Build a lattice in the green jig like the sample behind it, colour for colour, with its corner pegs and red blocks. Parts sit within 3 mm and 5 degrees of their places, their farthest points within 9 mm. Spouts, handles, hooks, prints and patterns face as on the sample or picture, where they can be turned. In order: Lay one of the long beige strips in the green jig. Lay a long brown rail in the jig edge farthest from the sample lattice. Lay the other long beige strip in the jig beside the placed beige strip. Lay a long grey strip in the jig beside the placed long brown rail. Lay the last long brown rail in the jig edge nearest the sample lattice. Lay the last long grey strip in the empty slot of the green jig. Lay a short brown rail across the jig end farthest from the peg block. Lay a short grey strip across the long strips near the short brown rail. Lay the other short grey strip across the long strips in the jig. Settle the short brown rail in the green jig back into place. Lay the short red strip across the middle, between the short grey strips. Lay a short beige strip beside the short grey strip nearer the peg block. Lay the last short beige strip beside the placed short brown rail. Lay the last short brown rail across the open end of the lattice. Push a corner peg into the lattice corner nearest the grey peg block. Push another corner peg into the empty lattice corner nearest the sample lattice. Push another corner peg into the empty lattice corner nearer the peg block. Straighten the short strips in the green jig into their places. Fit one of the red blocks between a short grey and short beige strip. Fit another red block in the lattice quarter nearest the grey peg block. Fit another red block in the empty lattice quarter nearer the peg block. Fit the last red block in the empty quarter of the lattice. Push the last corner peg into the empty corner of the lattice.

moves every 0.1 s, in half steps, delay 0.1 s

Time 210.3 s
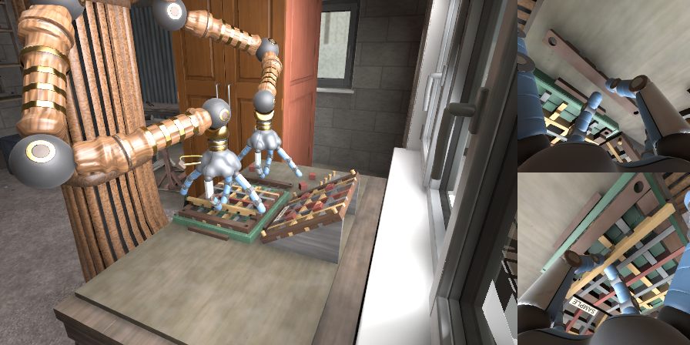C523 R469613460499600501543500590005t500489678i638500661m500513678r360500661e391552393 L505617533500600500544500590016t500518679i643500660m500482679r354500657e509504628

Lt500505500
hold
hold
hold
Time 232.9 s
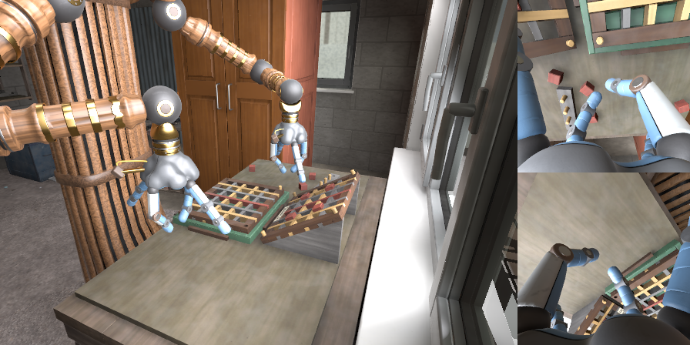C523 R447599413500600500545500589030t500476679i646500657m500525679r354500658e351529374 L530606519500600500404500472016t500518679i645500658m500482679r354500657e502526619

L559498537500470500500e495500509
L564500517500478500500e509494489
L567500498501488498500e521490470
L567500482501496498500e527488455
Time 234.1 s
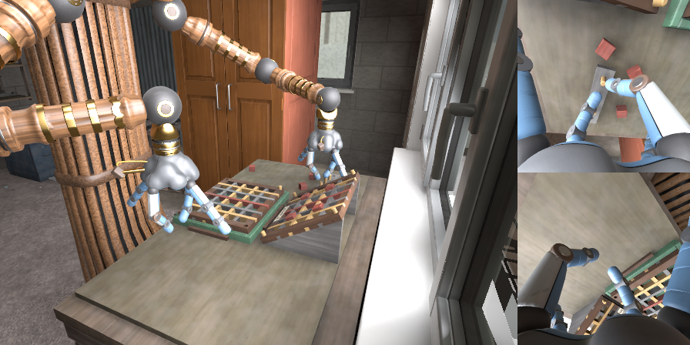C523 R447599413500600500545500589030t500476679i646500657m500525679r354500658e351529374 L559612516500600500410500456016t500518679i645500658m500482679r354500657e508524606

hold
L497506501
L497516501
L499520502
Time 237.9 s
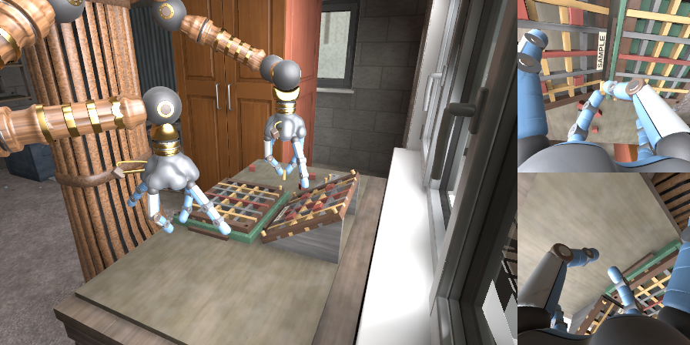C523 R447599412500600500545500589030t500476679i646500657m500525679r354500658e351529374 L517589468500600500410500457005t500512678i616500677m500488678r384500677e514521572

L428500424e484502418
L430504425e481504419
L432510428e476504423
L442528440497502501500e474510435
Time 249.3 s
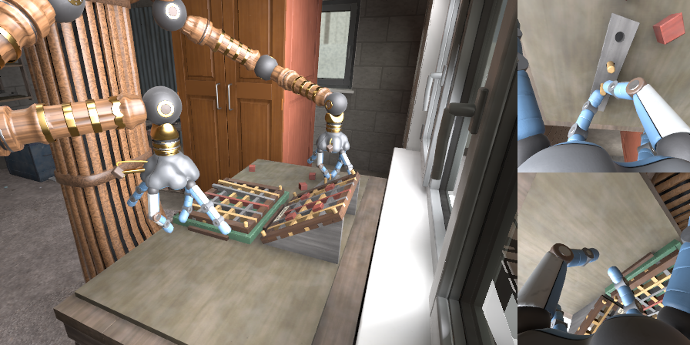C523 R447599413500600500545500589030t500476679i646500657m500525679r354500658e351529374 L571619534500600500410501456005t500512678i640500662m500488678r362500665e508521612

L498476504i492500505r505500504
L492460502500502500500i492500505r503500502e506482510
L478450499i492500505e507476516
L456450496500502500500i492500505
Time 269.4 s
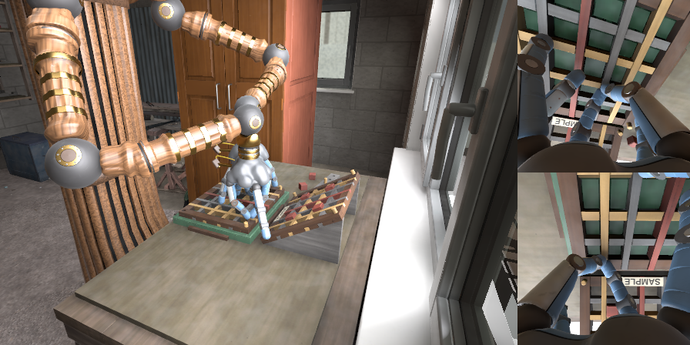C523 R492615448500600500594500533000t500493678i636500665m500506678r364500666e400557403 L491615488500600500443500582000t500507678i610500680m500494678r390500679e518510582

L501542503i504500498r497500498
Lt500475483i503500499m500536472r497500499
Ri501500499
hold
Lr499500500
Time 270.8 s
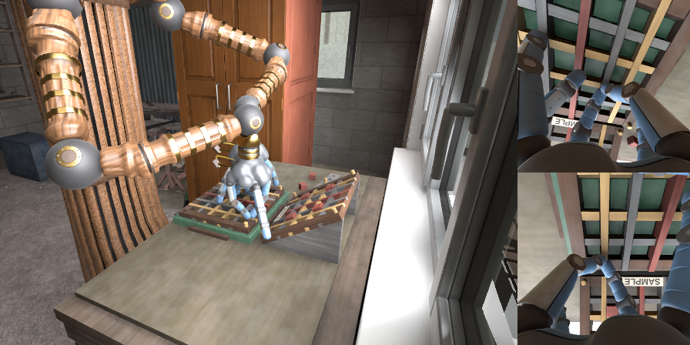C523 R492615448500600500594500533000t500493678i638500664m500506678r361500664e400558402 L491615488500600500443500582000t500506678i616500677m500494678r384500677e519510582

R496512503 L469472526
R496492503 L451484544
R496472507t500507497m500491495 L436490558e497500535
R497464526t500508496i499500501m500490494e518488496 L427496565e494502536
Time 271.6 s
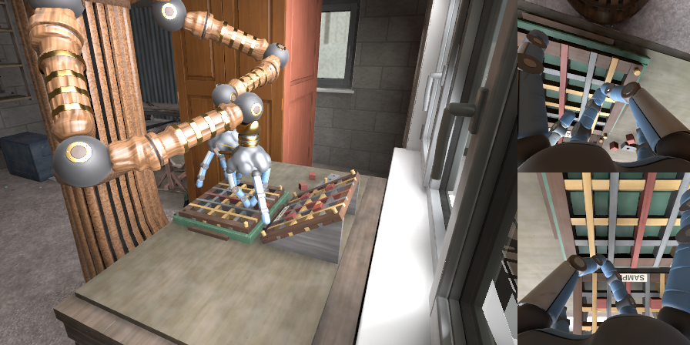C523 R492608460500600500594500533000t500492679i636500665m500507679r363500665e410553401 L469609508501600499443501582000t500507678i614500678m500494678r388500679e517511596

R500514571t500510495i498500501m500486492r498500498e536502527 L482524515t500499499i496500501m500502498
R497520546t500505497i492500505m500493496r503500502e516510525 L493528505t500499499i506500497m500502498r492500497
R496524523t500503498i495500504m500496498r500501500 L496530503i514500494m500502498r484500493
R498528508t500502498i501500500m500497498r495500496 L497526501t500499498i516500492r482500492
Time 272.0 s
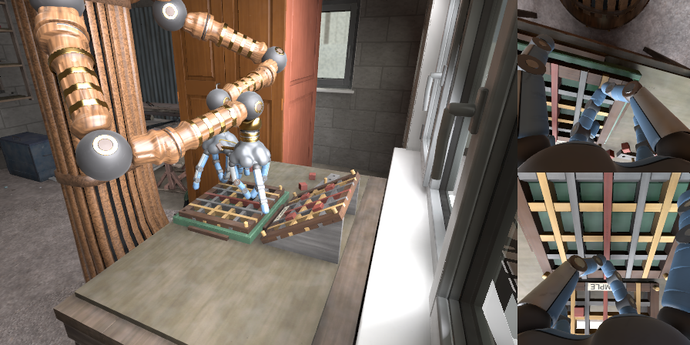C523 R492611473499600499594501533000t500492680i633500668m500507680r366500668e415553405 L466614512500600500443500582000t500508678i610500680m500492678r392500680e516513597

R499530502t500503498i505500497m500496497 L498522499t500496497i514500492m500508495r485500492
R498526499r494500495 L498528499t500486491m500522485
R498522499i501500499m500496497 L500534500t500477485i501500500m500533475r499500499
R498528499t500512493m500482489r496500497 L501536498t500477485i494500504m500534474r506500503
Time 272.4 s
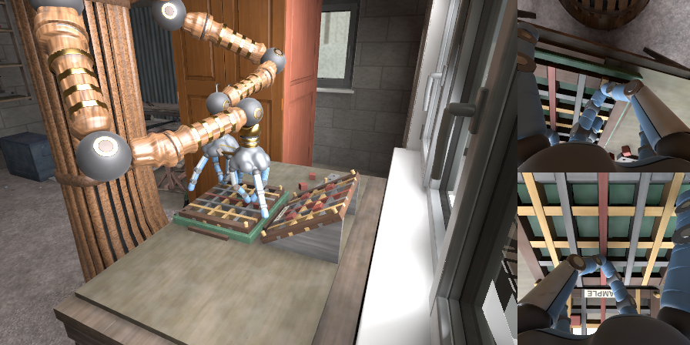C523 R492615474500600500594500533000t500492679i634500667m500507679r365500667e414554406 L465615512500600500443500582000t500507676i628500670m500494676r372500671e515514597

R500534500t500518489i497500502m500475483r498500498 L501538498t500505503i518500487m501496503r482500487
R500536500t500518489i495500503m500474483r499500499 Lt500502503m501499503
R500538500t500518489i494500504m500473482r502500501
Rt500519488i494500504m500472481r506500504
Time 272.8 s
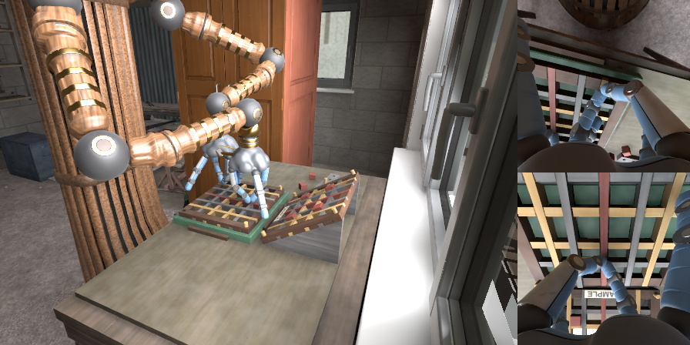C523 R492615474500600500594500534000t500493678i631500669m500506678r364500666e414554406 L465616512500600500443500582000t500506676i640500663m499493676r360500663e515514597

Rt500520488i494500503m500471480r507500505 Lt500502501m501500500
Rt500521487m500470479r507500505 Lt500492494i496500503m500515490r504500503
Rt500522486i496500502m500469478r505500503 Lt500482488i493500506m500527480r508500506
Rt500522485i497500502m500468476 Lt500478485i492500506m500533475r508500506
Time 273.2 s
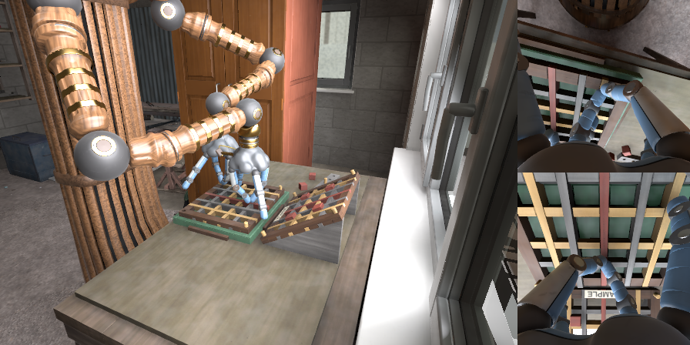C523 R492615474500600500594500534000t500494678i624500673m500506678r370500670e414555406 L465615512501600500443500582000t500507676i645500659m500493676r356500659e515514597

Rt500523485i497500502m500467476r502500501 L503538499t500479486i492500506r508500506
Rt500524484i497500501m500466474r504500502 Li492500506r508500506
Rt500524483i497500501m500465473r504500502 Li492500505r508500505
Rt500525483i497500501m500464472r505500502 Li492500505r508500505
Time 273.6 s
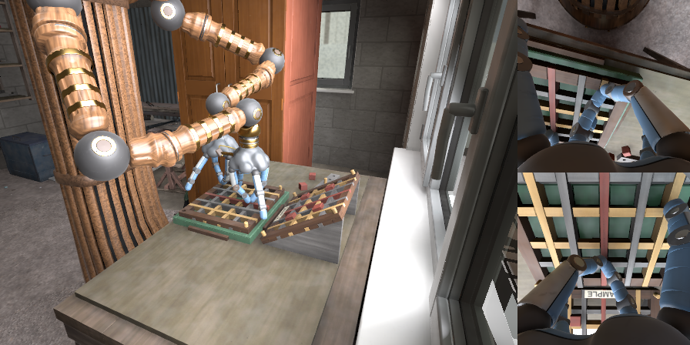C523 R492615474500600500594500534000t500494678i619500675m500506678r376500673e414555406 L465616512500600500443500582000t500505675i633500667m499493676r367500668e515514597

R502528501t500526482i498500501r505500502 Li492500505r508500505
R502510501i498500501r505500502 Li492500505r508500505
R499494497i498500501r504500502 Li491500505r509500504
R497482496m500463471 Lr507500504
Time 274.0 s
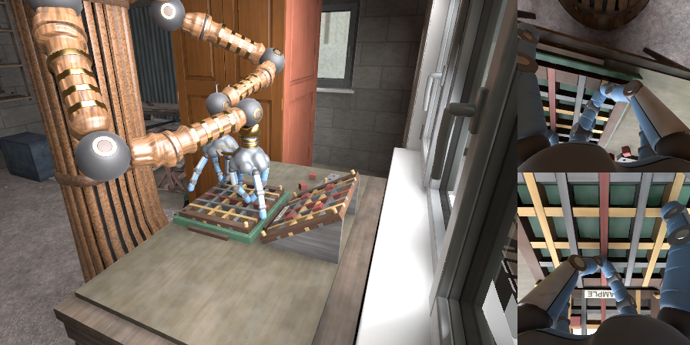C523 R492615474499600500594501534000t500494678i617500676m500506678r381500675e415555406 L465616512500600500443500582000t500506675i625500673m499493676r376500673e515514597

R486476483r502500501 Li495500502r506500503
R470482467e470492472 Li496500501
R464494457e458492465 Li497500501
R465506456t500525482m500464471
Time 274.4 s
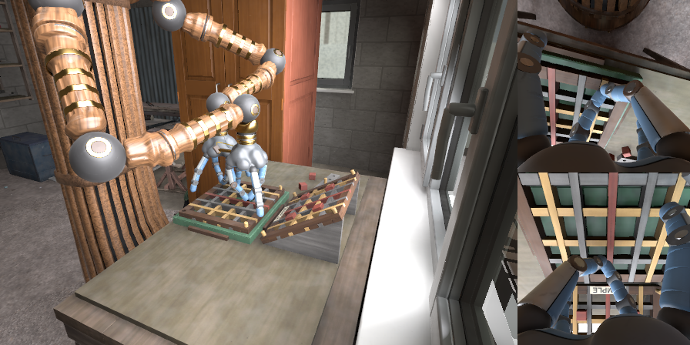C523 R489611470500600500594500533000t500494679i616500677m500506679r384500677e411554403 L465616512500600500443500582000t500506675i617500676m499493676r384500677e515515597

R474518468
R489526487
R499528497t500520487i491500503m500471479r508500503
R500524500t500513491m500480486r509500504
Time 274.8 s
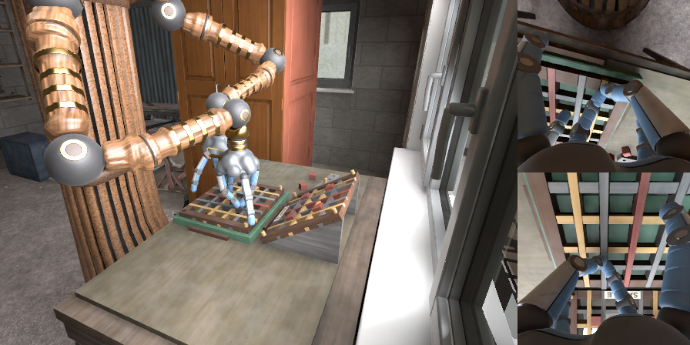C523 R484614464500600500594500533000t500493679i616500677m500506679r384500677e403554399 L465616512500600500443500582000t500506675i616500677m499493676r384500677e515514597

R500526500t500515490i493500503m500477484r507500503
R500532500t500524482i503500499m500465472r499499499
R500536500t500525482i505500498m500464471r496499498
R500538500i506500498r495499498
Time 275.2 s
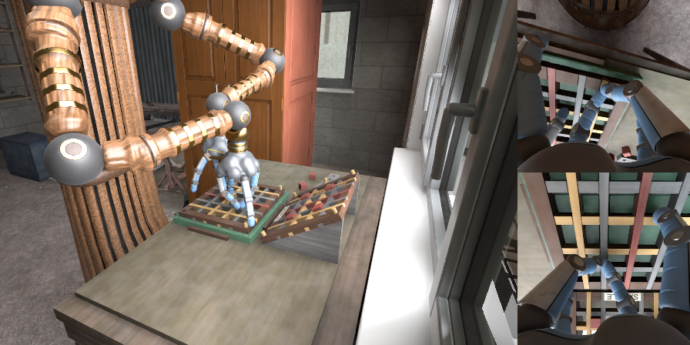C523 R484615464500600500594500534000t500493678i609500679m500506678r391501680e403554399 L465616512500600500443500582000t500506675i615500677m499493676r384500677e515514597

R498540499t500526483
Rr498500499
hold
Rt500525482
Rm500463471r499500500
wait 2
R500524500 L503522499t500480487i501500500m501531477r499500499
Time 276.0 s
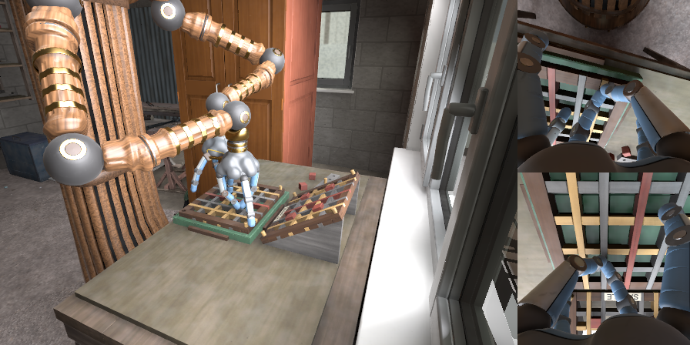C523 R484615464500600500594500534000t500494678i615500677m500506678r385500677e403554399 L465616512500600500443500582000t500506675i615500677m499493676r384500677e515514597

R501506498 L503502499t500491493i509500496m501519487r491500495
R499484493 L503478499t500509500i517500491m501496498r483500491
R500464484 L503456504500502500500t500517502i523500486m501482502r477500486e511470506
R500458459 L504454523500508500500t500516503i520500486m500480504r481500487e513456518
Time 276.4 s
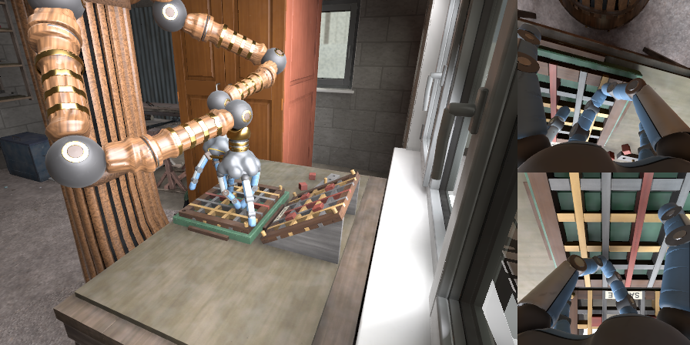C523 R484613462499600500594501533000t500494678i615500677m500506679r385500677e403554399 L466612511500600500443500582000t500511675i628500671m500492674r372500671e515514598

R503468429 L513470543500516500500t500512503r486500489e511448538
R506484407 L529484568500522500500i506500495e507436566
R510496396 L540492588500528500500i505500496e501426585
R512500392 L546498599500530500500t500501500m500499500e494420593
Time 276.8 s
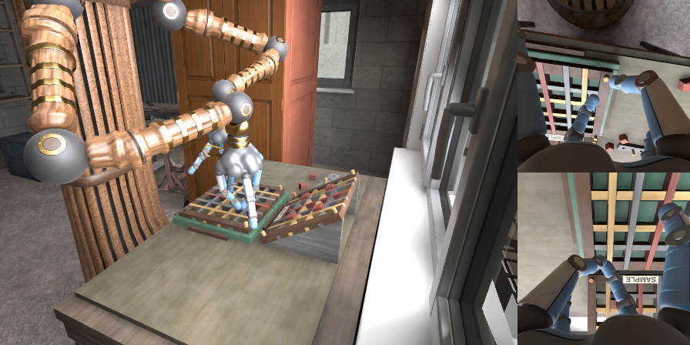C523 R486607446500600500594500534000t500494678i615500677m500506679r385500677e399549391 L471606523500600500455500589032t500526679i643500660m500474679r355500658e518502606

R512500392t500523484i497500501m500467474r504500501 L547502601500528500500e487418589
R509502393t500516489i492500503m500475482r508500503 L545502600500528500500i502500498e483416580
R507502392t500510493i491500503m500484489r509500503 L545502600502528501500
R508500390t500503497i491500503m500493495r509500503 L545504600502528501500e467434580
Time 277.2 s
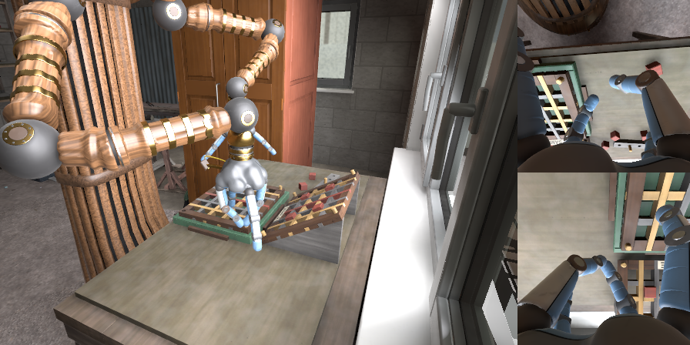C523 R489607419500600500594500534000t500493678i608500680m500506678r392500680e391541382 L482606548500600500479500598034t500526679i644500659m500473679r355500658e514480630

R509502393t500501498i502500499m500498498r498500499 L544508598501528498500e445472600
R509504400t500501498i513500495m500498498r487500495 L539522586501528498500e437508598
R508508411i519500492r481500492 L530534569500526500500e440528579
R506516435t500502499i517500492r483500492 L518540542500516500500e455546548
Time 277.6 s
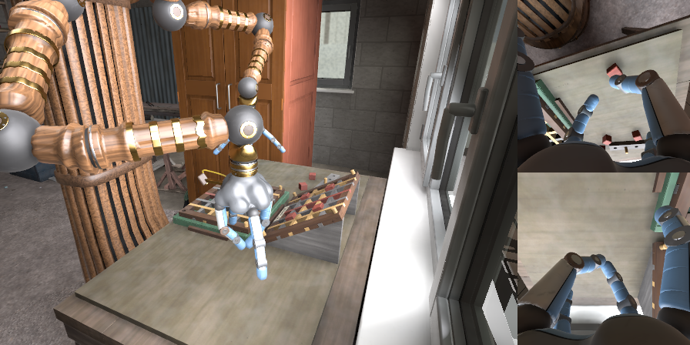C523 R491608396500600500594500534000t500491678i617500676m500507678r383500676e389536377 L491610566500600499500501600034t500526679i644500659m500473679r355500658e500478650

R503518461t500502499i512500494r488500494 L506536517501508498500e466558529
R500514484i507500496r493500496 L500522504e484540509
Ri504500497r496500497 L497508501e496518500
Ri503500498r497500498 Le503504495
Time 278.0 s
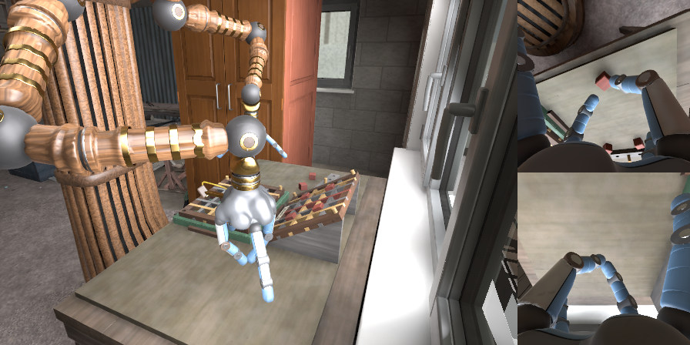C523 R492611391500600500594500533000t500491678i629500670m500507678r371500670e389535377 L492615569500600500504500600034t500526679i644500659m500473679r355500658e495486655

R497500501
hold
L499508502
L501516503502500501500
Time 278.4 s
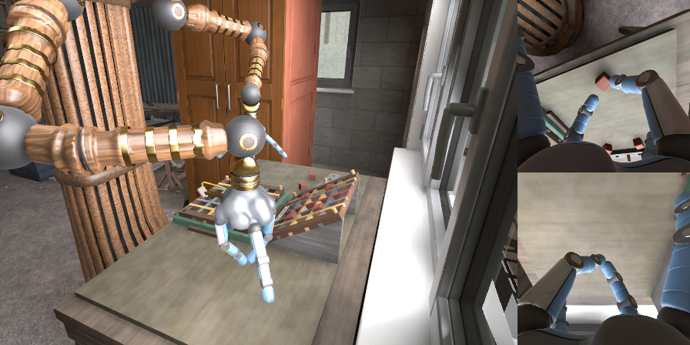C523 R492611391500600500594500533000t500491678i631500669m500507678r369500669e388535377 L492616569500600500504500600034t500526679i644500659m500473679r355500658e495486655

L499520502
L498522499
L500520500
L499516502
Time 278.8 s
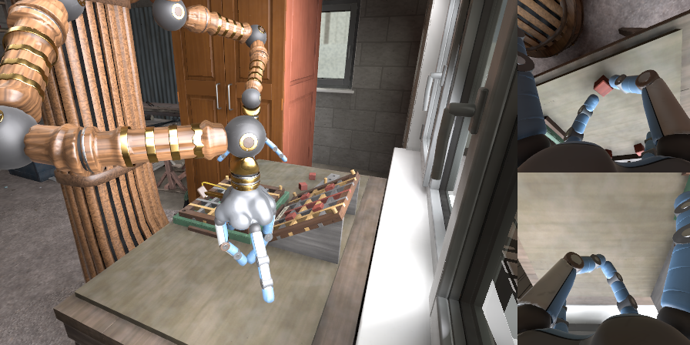C523 R492611391500600500594500533000t500491678i631500669m500507678r369500669e388535377 L492620569500600500504500600034t500526679i644500659m500473679r355500658e496488654

L497510501
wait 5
L497500501
hold
L499500502
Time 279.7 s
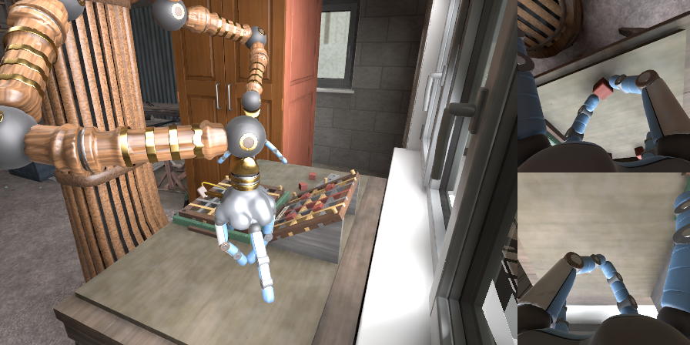C523 R492611391500600500594500533000t500491678i631500669m500507678r369500669e388535377 L492622569500600500504500600034t500526679i644500659m500473679r355500658e496490653

L499500502
hold
Lt500497500i502500498m500503500
Lt500495500m500505500
Lt500495500m500505500
Lt500495500m500506500
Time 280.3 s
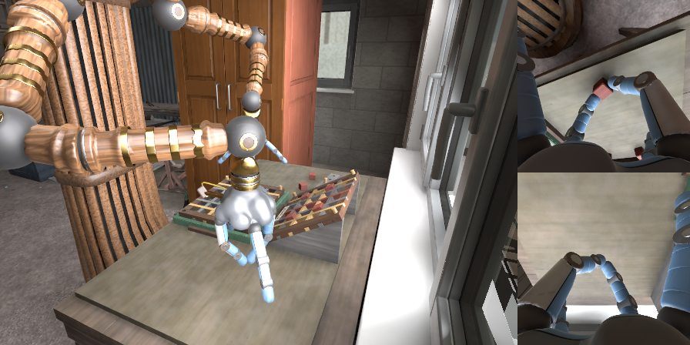C523 R492611391500600500594500533000t500491678i631500669m500507678r369500669e388535377 L492622569500600500504500600027t500523679i643500660m500476679r355500658e496490653

Lt500495500m500506500
Lt500492495i501500499m500513492r502500502
Lt500483488i498500502m500527482r507500506
Lt500475483i494500505m500536473r508500506
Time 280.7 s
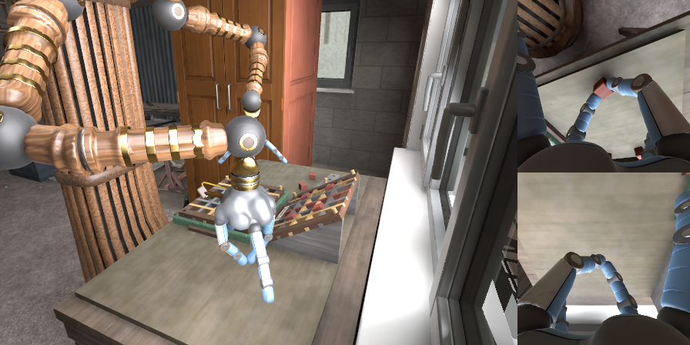C523 R492611391500600500594500533000t500491678i631500669m500507678r369500669e388535377 L492622569500600500504500600022t500521679i642500661m500479679r355500659e496490653

L497498501t500476484i492500506m500534476r508500506
L498484499500498500500t500476485i492500506r508500506
L498466495500494500500i494500504r508500505
L495448481500486500500i498500501r508500505
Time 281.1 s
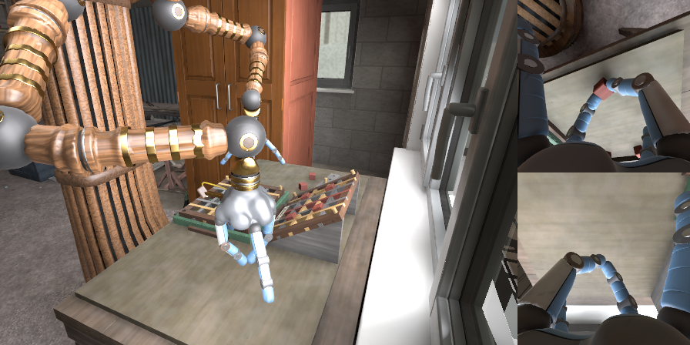C523 R492611391500600500594500533000t500491678i631500669m500507678r369500669e388535377 L492620569500600500503500600020t500520678i631500670m500480678r366500667e496490654

L494440462501476498500r508500505
L491452433500472500500i503500498r508500505
L489470412500470500500r509500505
L490486398500470500500i504500497r509500504
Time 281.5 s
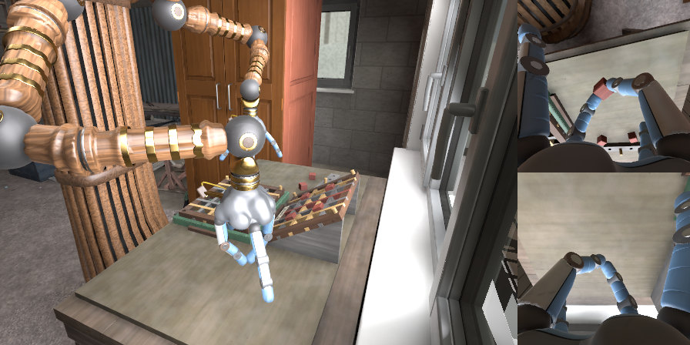C523 R492611391500600500594500533000t500491678i631500669m500507678r369500669e388535377 L491609558500600500485500599020t500520678i625500673m500480678r376500673e497490652

L488494393500472500500
L487498392500472500500e536568410
L486500394498470499500e529566406
L487500395498470499500
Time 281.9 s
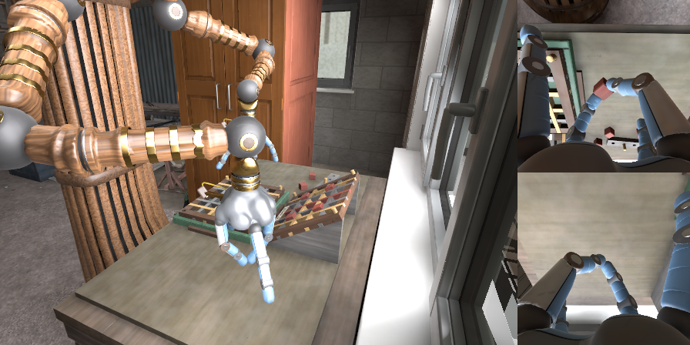C523 R492611391500600500594500533000t500491678i631500669m500507678r369500669e389535377 L489608535499600501463499593020t500520678i623500675m500480678r383500676e505504635

L487500395498472499500r501500501
L486500396498472499500
L487500395498472499500e510548398
L487498395498472499500
